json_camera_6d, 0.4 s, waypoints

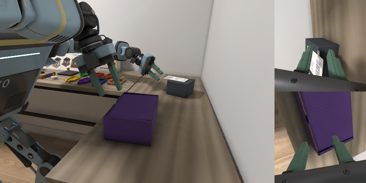R -82 -7 514, 36 91 23, 91 -28 -29, 50. L 112 -83 888, 65 64 -41, -31 71 63, 30. Base. Camera 1096, 4 -95 -32
{"right": {"position": [-0.082, -0.007, 0.514], "rotation": [0.200, -0.311, 0.929, 0.913, -0.285, -0.292], "gripper": 0.050}, "left": {"position": [0.112, -0.083, 0.888], "rotation": [-0.693, 0.284, -0.662, -0.308, 0.714, 0.629], "gripper": 0.030}, "base": [0.000, 0.000, 0.000]}

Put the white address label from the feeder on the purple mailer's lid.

{"right": {"position": [-0.082, -0.007, 0.514], "rotation": [0.201, -0.311, 0.929, 0.913, -0.284, -0.293], "gripper": 0.050}, "left": {"position": [0.126, -0.103, 0.947], "rotation": [-0.542, 0.262, -0.799, -0.293, 0.832, 0.471], "gripper": 0.030}, "base": [0.000, 0.000, 0.000]}
